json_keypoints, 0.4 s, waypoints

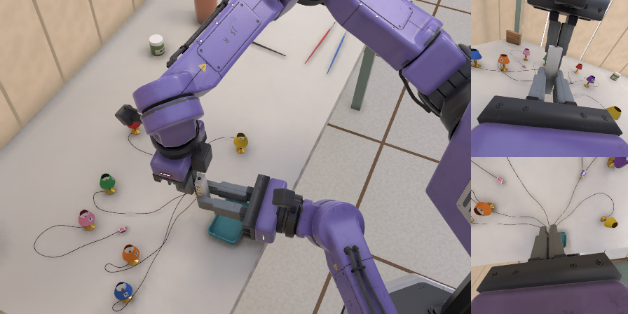R 514 -284 90, -6 -9 -99, -61 -78 11, 7. L 485 -261 71, 80 -59 -3, -59 -80 11, 19. Camera 590 196 774, -20 -58 -79, -94 33 -1
{"right": {"points": [520.6, -272.7, 209.5, 521.8, -273.4, 88.8, 505.4, -294.4, 91.7]}, "left": {"points": [388.4, -189.8, 74.3, 473.4, -276.8, 73.0, 496.3, -245.5, 68.6]}}

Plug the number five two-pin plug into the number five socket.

{"right": {"points": [515.3, -268.3, 209.5, 514.1, -271.3, 89.1, 501.9, -286.9, 91.3]}, "left": {"points": [389.3, -190.2, 74.1, 479.8, -269.5, 72.0, 491.6, -253.5, 69.8]}}
